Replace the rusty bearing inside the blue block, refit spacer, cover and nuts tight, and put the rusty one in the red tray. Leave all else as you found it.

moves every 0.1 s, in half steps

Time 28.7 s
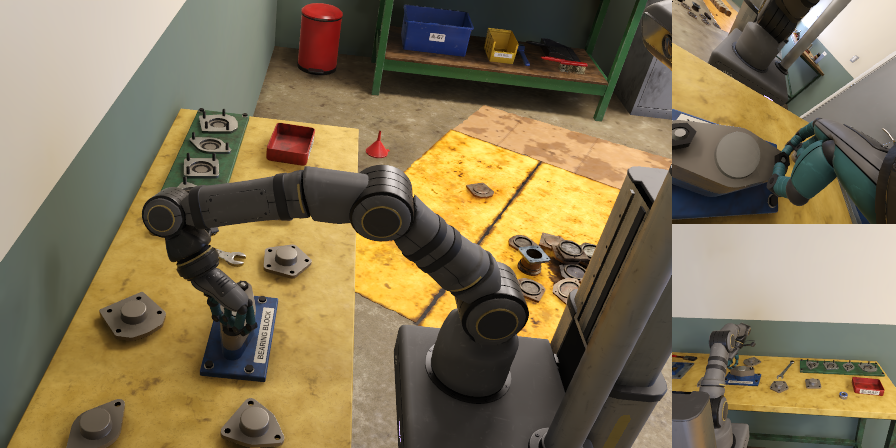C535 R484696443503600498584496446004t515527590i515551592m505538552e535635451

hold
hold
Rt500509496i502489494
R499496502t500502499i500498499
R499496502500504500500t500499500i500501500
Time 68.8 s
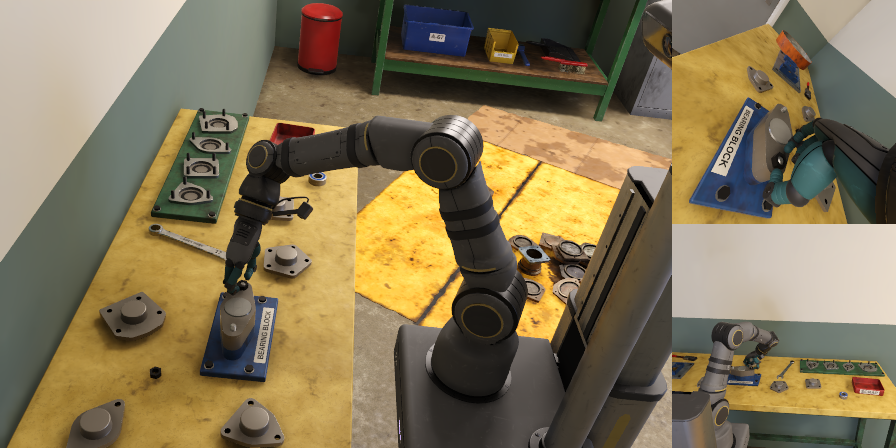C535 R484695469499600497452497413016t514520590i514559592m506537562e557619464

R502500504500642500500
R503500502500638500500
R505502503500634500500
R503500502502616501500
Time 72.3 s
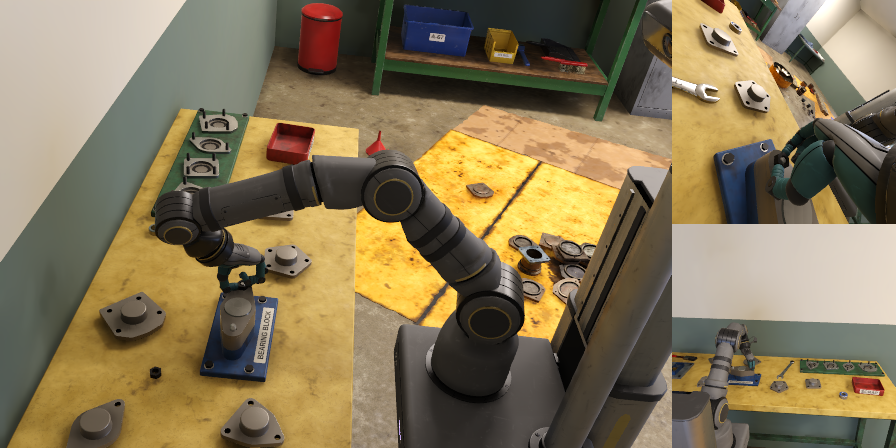C535 R485696468503600502588497547007t515525591i515552592m506537562e538632458

Rt501511495i503487493m500500497
Rt502515492i504484490
R499498502500478500500m500500497
R499500502500436500500t502516492i502484490m500500497
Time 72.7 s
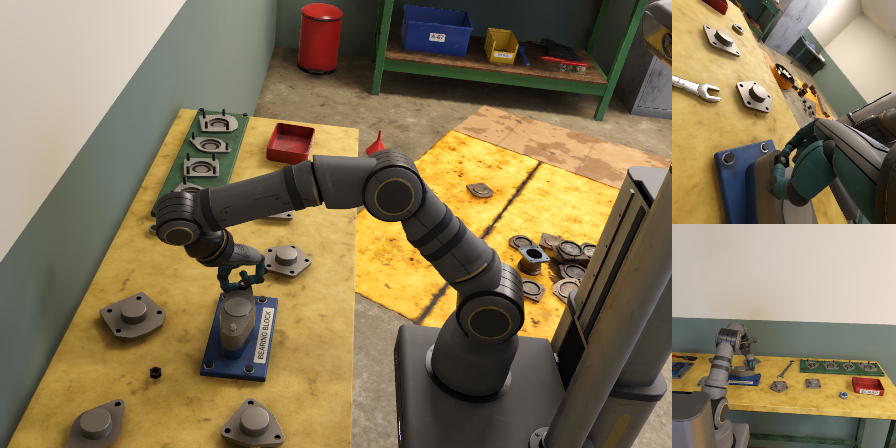C535 R485696468503600502586497551006t514526590i515551592m506537559e538631458

R502498501500396500500
R501498503500372500500m500500497
R501500503500364500500
R501500503500362500500
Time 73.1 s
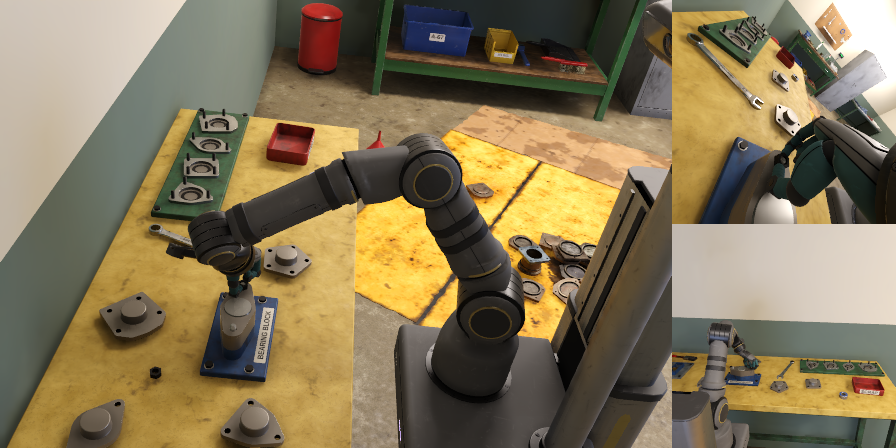C535 R485696469500600503533497594006t514526590i515551592m506537556e549622455

R501500503501362498500m500500498
R501500503501362498500
R501500503501364498500
R501500503500366500500m500501498
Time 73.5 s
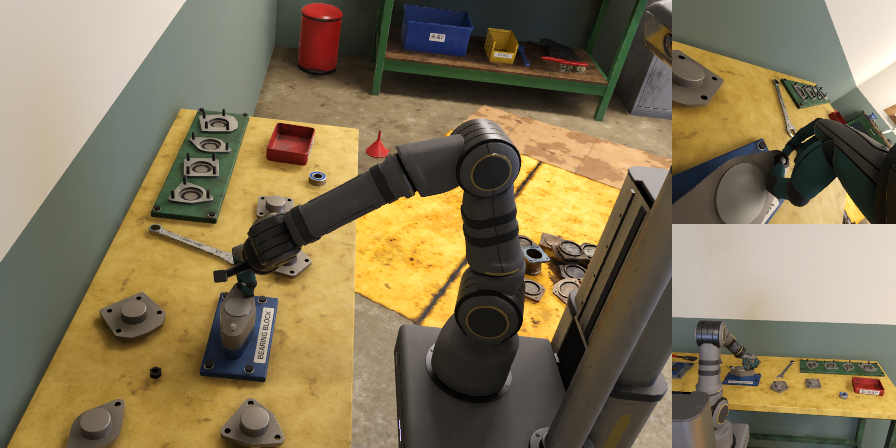C535 R485696469498600502457497590006t514526590i515551592m506537554e567614453

R501500503500378500500
R501500503500394500500
R501500503500412500500
R501500503500426500500
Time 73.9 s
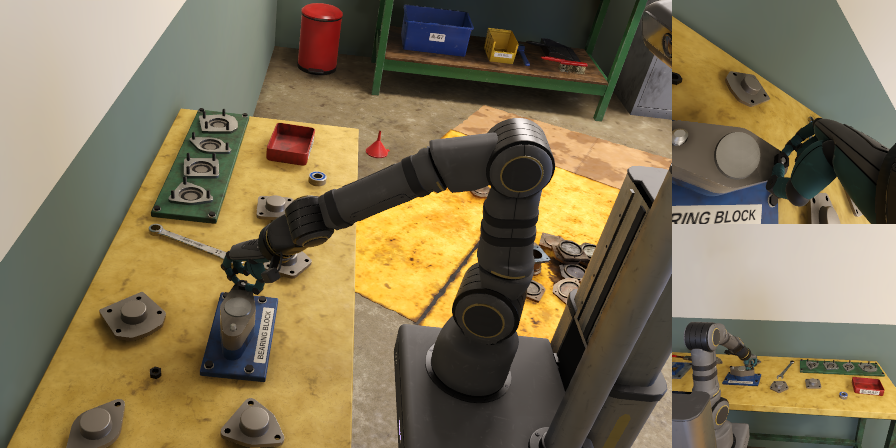C535 R485696469498600501413498550006t515526590i515551592m506538552e578612451

R501500503502434501500
R501500503502440501500
R501500503500442500500
R501500503500442500500
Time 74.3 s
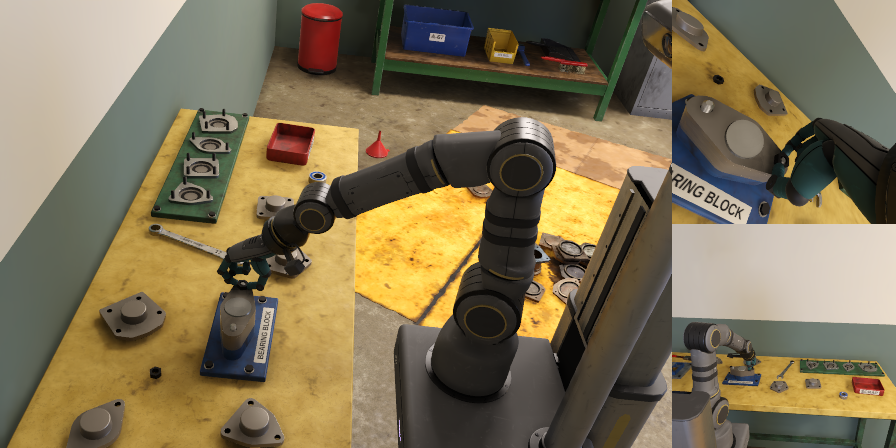C535 R485696469497600501401497517006t515526590i515551592m506538552e580612452

R501500503497436501500
R501500503499430502500
R499500502497414501500
R499500502499396502500
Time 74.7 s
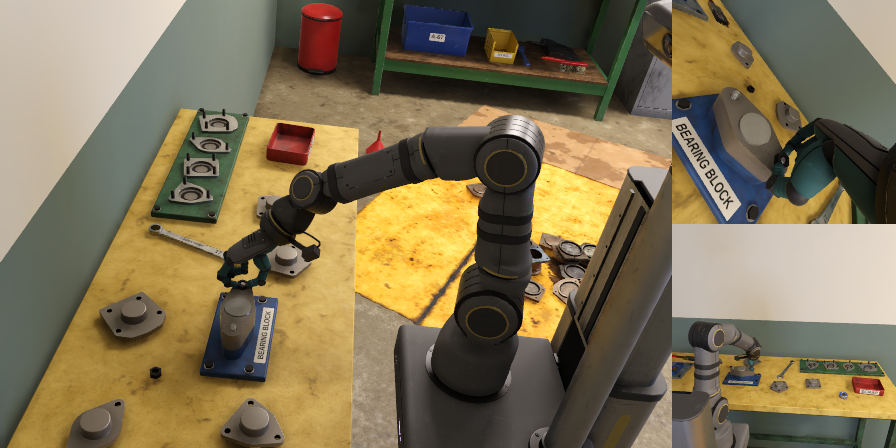C535 R485696469498600500403498475006t515526590i515552592m506538552e576612454

R497500501497378501500
R497500501496368502500
R497500501497364501500
R498500499497362501500
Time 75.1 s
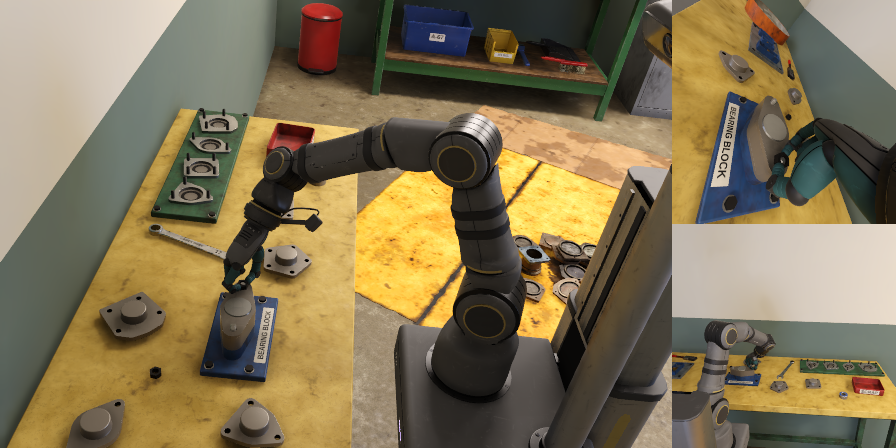C535 R485696469498600498437497423006t515526590i515551592m506538552e563616461

R498500499497362501500
R498500499497362501500
R500500500498362499500
R500498500498362499500
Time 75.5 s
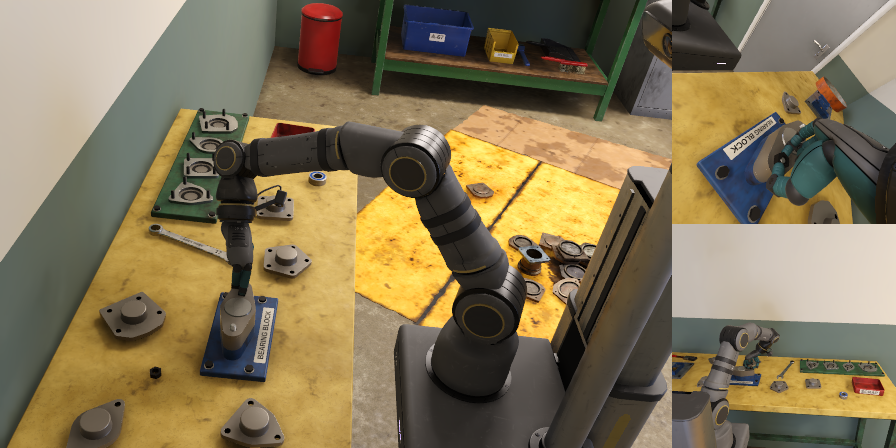C535 R484696468500600497520497402005t515527590i515551592m506538552e547625467

R500498500499362497500
R502498501501364498500
R500498500500386500500
R499498502500428500500
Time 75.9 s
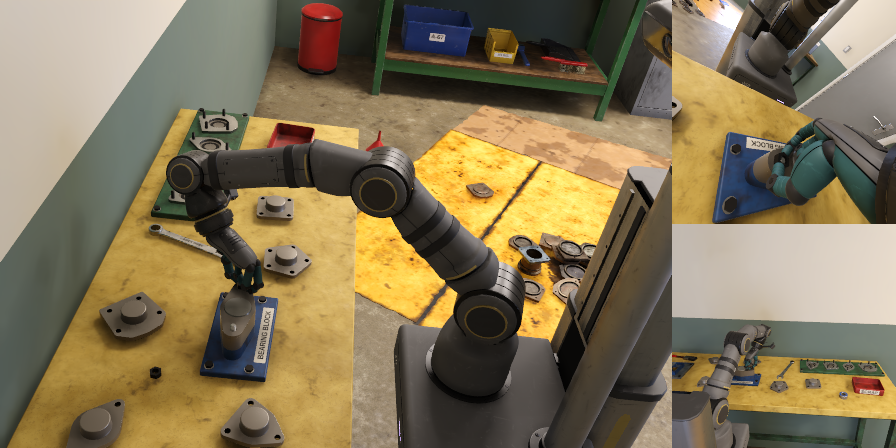C535 R485696468502600498580497440005t515527590i515551592m506538552e536635466

R499498502
hold
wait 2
Rt501508496i502491495
R499496502501502498500t499500500i500499500
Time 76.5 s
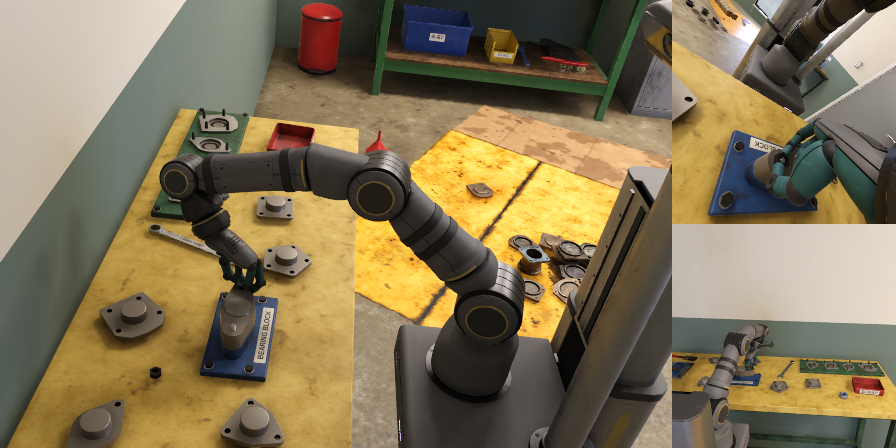C535 R485696468502600498585497447005t516527590i515551592m506538552e535637465

Rt500499500i500501500
R499496502501512498500t500498500i500502500
R499496502500548500500t500498499i500502499
R499496502500590500500t500497500i500502499
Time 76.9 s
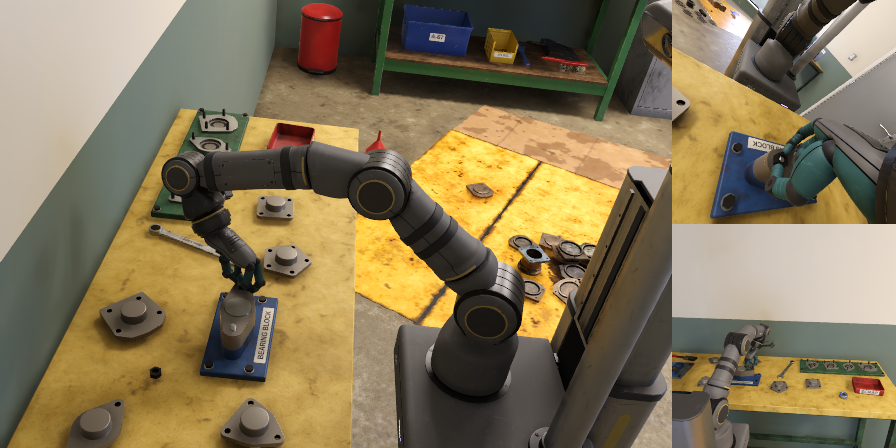C535 R485695468503600498577497436009t515524590i515554592m506538552e535636466

R499496504500624500500t499495500i499506499m500499504
R499496504500638500500i499505500m500498506
R499498504500642500500m500499507
R501498503499642502500m499500505
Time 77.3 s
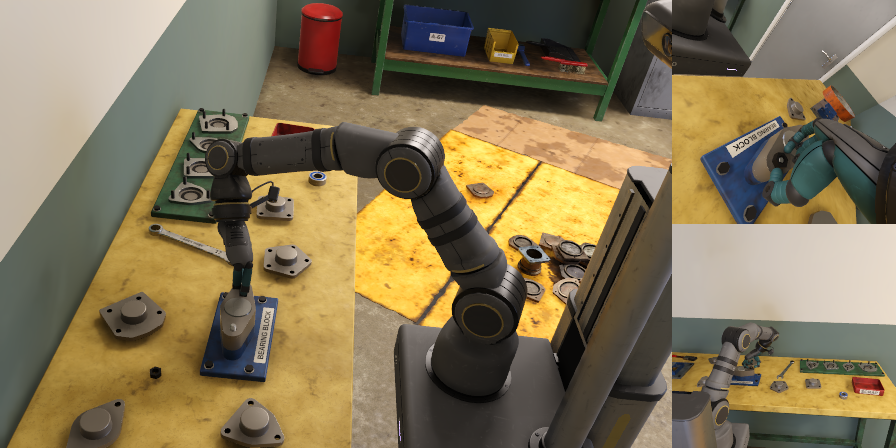C535 R484695468501600497520497402015t515520590i514559592m506536558e546627468

R501498503497642501500m499500504
R501498503499642502500
R502500504500642500500
R502500504500642500500
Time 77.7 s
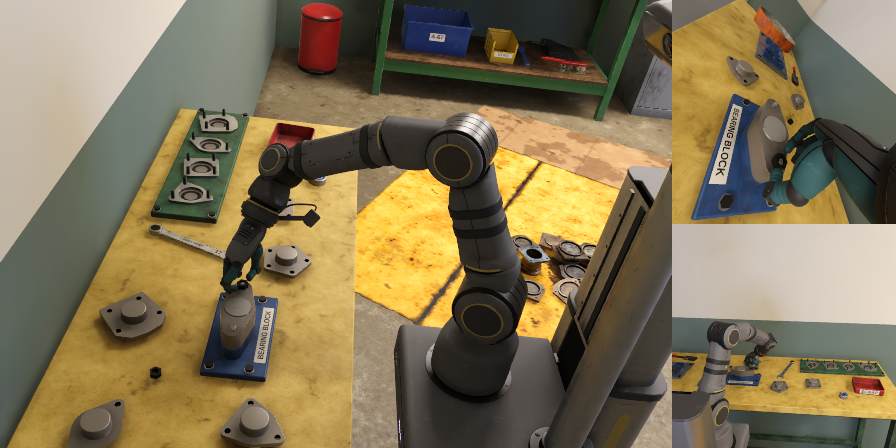C535 R484695469498600498435497424015t514520590i514559592m505536562e562617462

R502500504500638500500
R504500505500634500500
R502500504500614500500
R502500501502594501500
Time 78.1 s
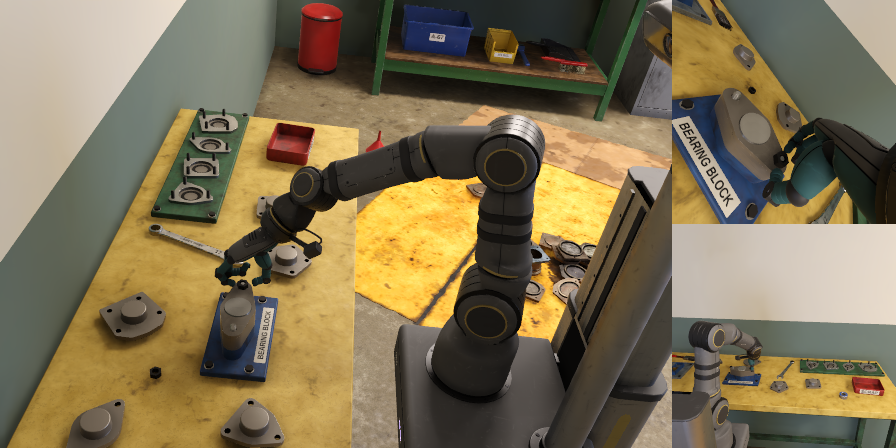C535 R485695469498600499401498487015t514520590i514559592m505536562e576612455

R500498500502578501500
R498498499501570503500
R497498501499566502500
R497500501499566502500
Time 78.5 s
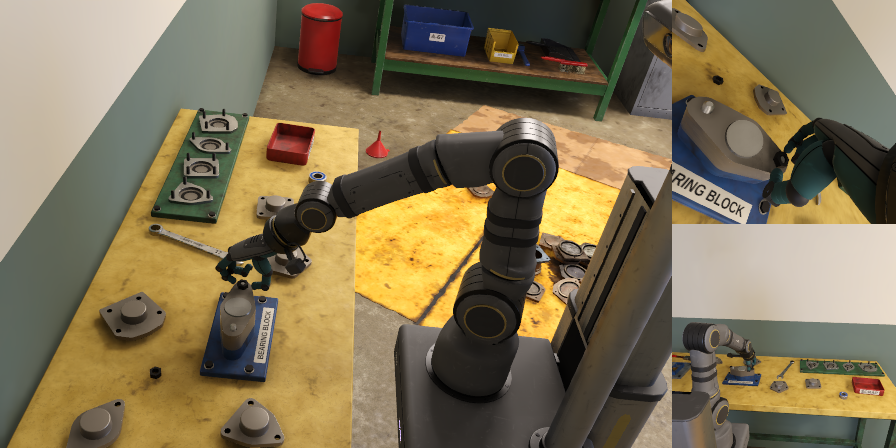C535 R486695469498600501404497526015t514520590i514559592m505536562e580612452

R499498502500572500500
R499498502502580501500
R499498502502600501500
R498498503502620501500
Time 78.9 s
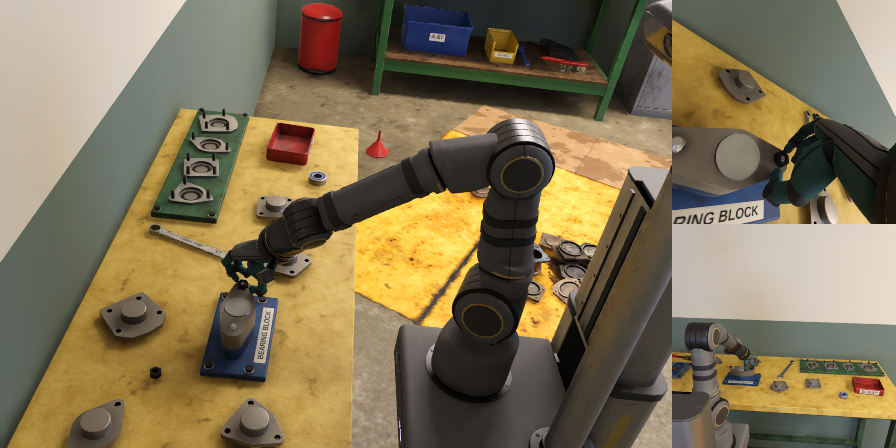C535 R486695469499600501426498567015t514520590i514559592m505536562e578612451

R496496502502636504500
R497496501503642502500
R498498499502644501500
R501502498501644498500
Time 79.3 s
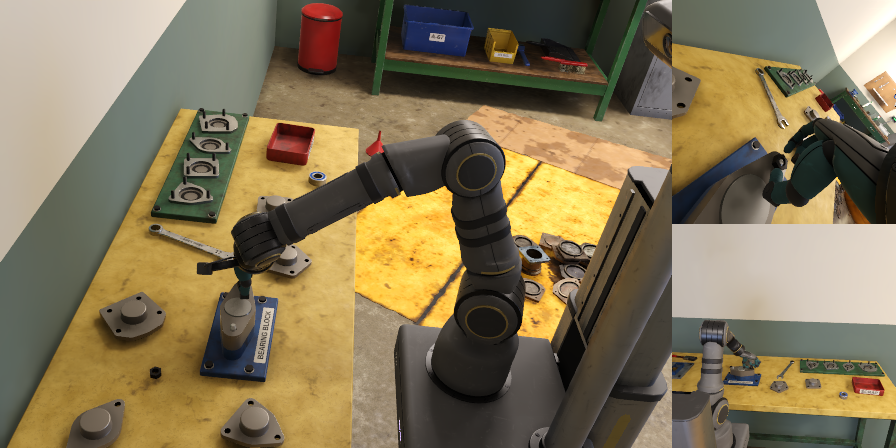C535 R485695469499600502497498600015t514520590i514559592m505536562e562616455

R501504498501642498500
R501504498501642498500
R501504498501642498500
R500502500501632498500e422568521
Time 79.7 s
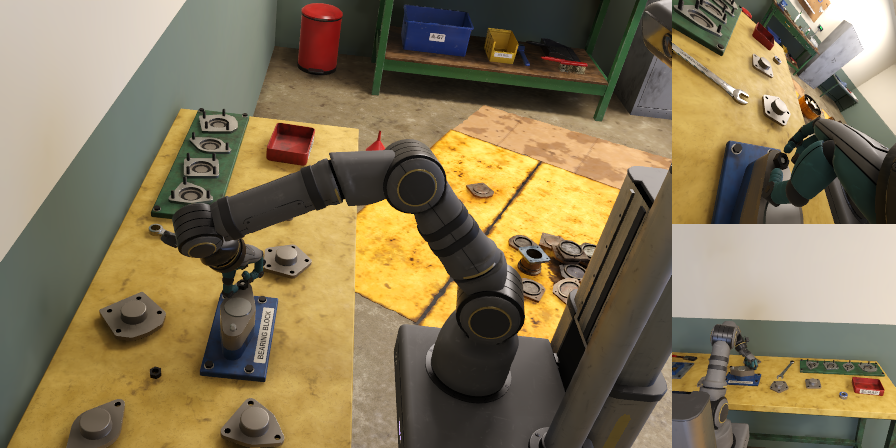C535 R485696468501600502563498578015t514520590i514559592m505536562e544626456

R500502500501592498500
R499500502501548498500
hold
hold
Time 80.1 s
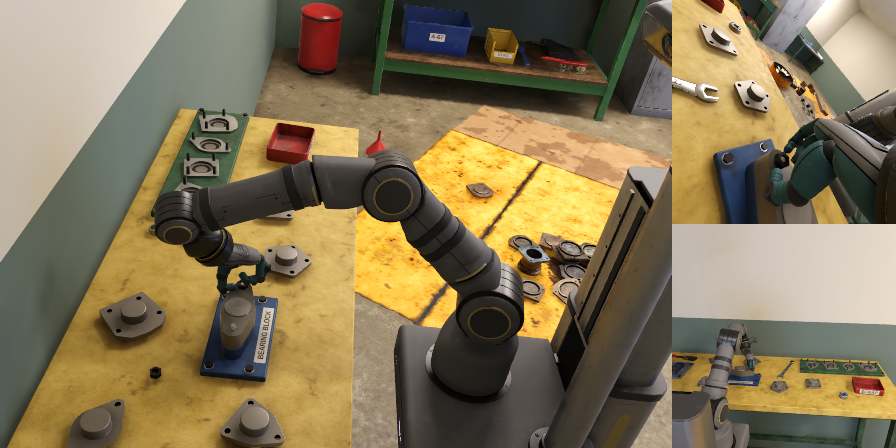C535 R485696468503600502589496546015t514520590i514559592m505536562e538632459

hold
Rt500503500i500497500
Rt500505500i500495500
Ri501495500
Ri501495500
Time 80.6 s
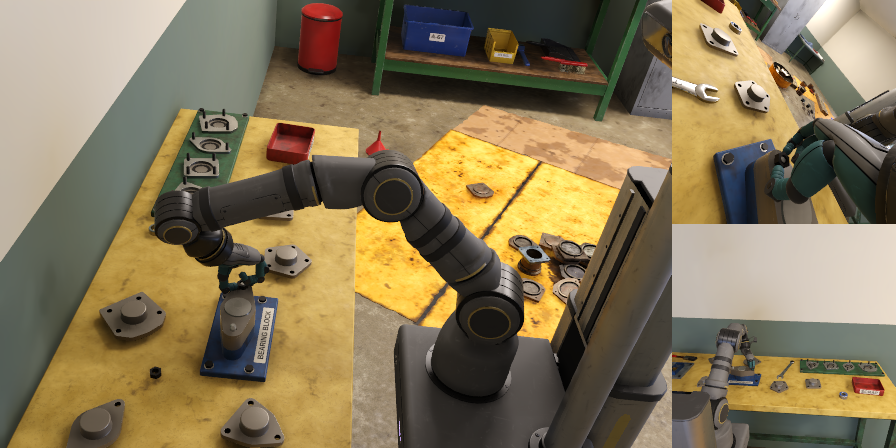C535 R485696468503600502588496547009t514524590i515555592m505536562e538632459

Ri501495500
Rt500501500i500495500
Rt500502500i500500499
Rt500502499i500496498
Rt501508496i502490494m500500498
Rt501514493i503484491m501500497
R500498500500490500500
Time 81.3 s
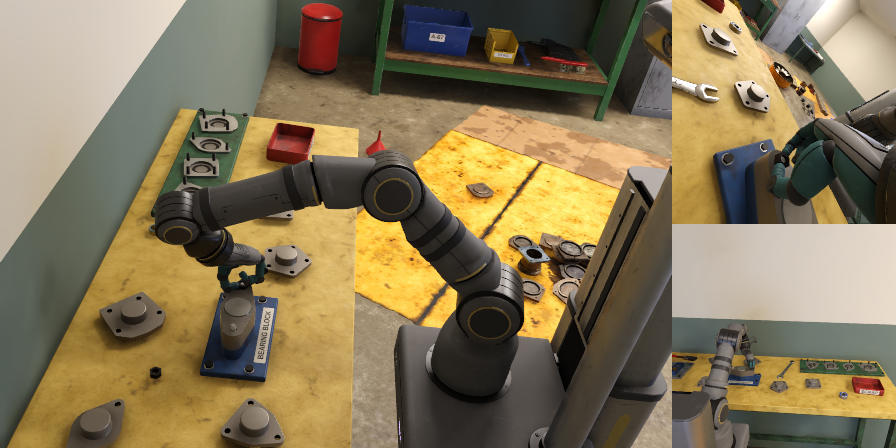C535 R485696468503600502588496547005t515526590i515551591m505536560e538632459

R500498500500454500500t502515492i503484491m500500497
R501498503499412502500
R501498503499380502500m500500497
R501498503500366500500
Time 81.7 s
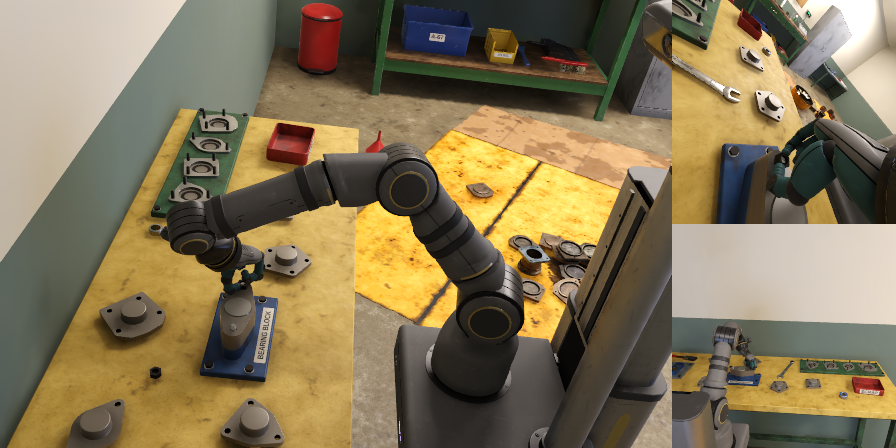C535 R486696468502600502572497570004t515527590i515551591m505536557e544626457

R501498503500362500500
R501498503500362500500m500500498
R501498503500362500500
R501498503500364500500
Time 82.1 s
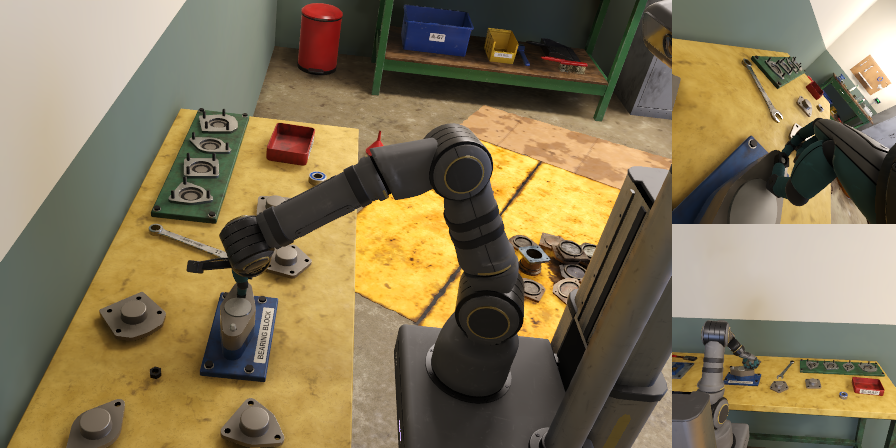C535 R485696469499600503492497600004t515527590i515551591m505536555e560616454

R501498503500366500500m500501499
R502498501500372500500
R502500501500388500500
R502500501500406500500
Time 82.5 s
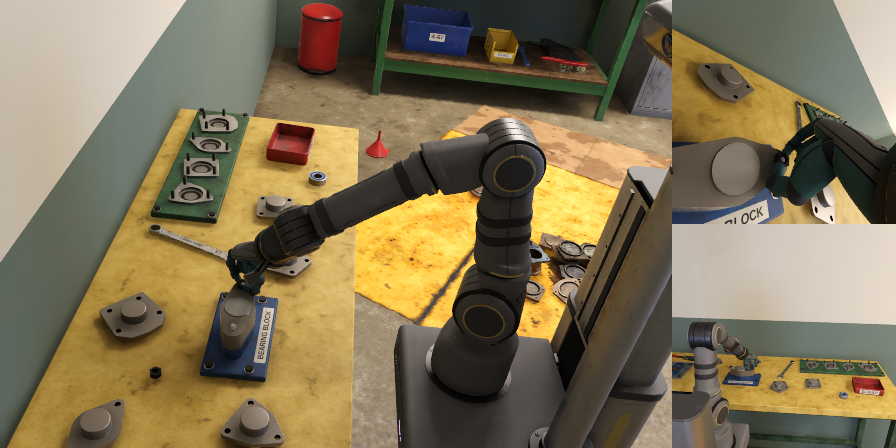C535 R485696469498600502433497574004t516527590i515551591m505537554e576612451

R500498500500422500500
R500498500499432502500
R500498500499438502500
R501498503497442501500
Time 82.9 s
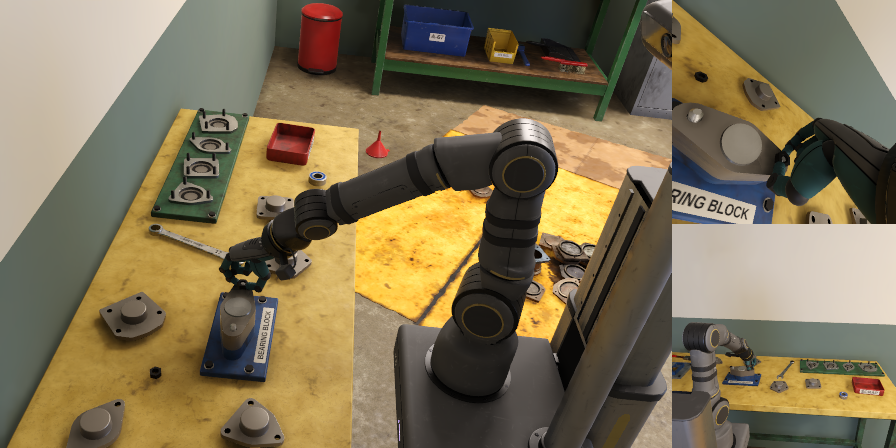C535 R485696469497600501405497532004t515528589i515551591m505537554e580612451

R501498503498442499500
R499498502498438499500
R500498500497432501500
R500498500497422501500
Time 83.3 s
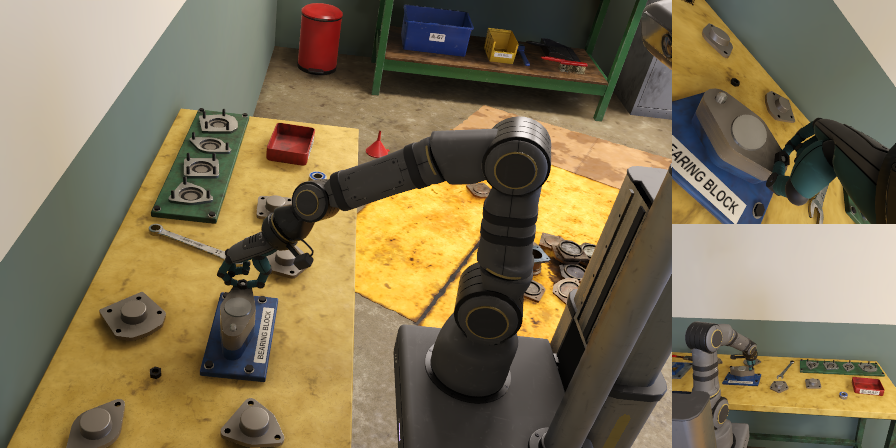C535 R485696469498600501400498498004t516528589i515551591m505537554e578612453

R498498499496402502500t500513493m500501499
R498498499496384502500
R498498499496370502500
R498498499496364502500
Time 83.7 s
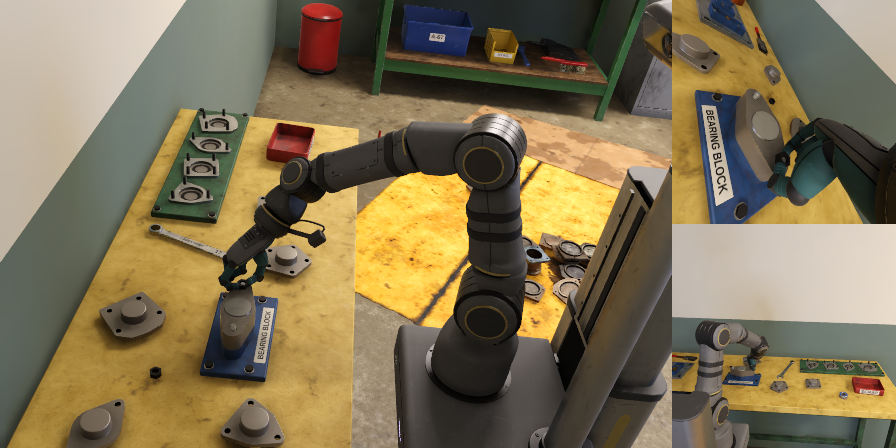C535 R485696469498600499419498442004t514528589i515551591m505538553e568614458

R498498499497362501500e400546554
R498498499497362498500
R498498499498364499500
R500498500498364499500
